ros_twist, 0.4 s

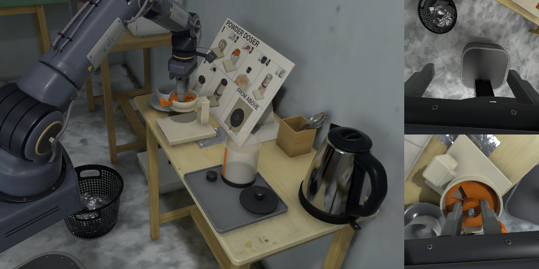R 597 -46 136, 0 -1 -100, -90 -44 0, 26. L 414 165 338, 0 0 -100, 0 -100 0, 110. Base. Camera -142 -834 742, 60 56 -57, 71 -70 5

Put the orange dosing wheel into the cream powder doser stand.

right_twist: {linear: {x: 0.000, y: 0.000, z: 0.000}, angular: {x: 0.00, y: 0.01, z: 0.00}}
right_gripper: {position: 0.040}
left_twist: {linear: {x: 0.000, y: 0.000, z: 0.000}, angular: {x: 0.00, y: 0.00, z: 0.00}}
left_gripper: {position: 0.110}
cmd_vel: {linear: {x: 0.000, y: 0.000}, angular: {z: 0.000}}
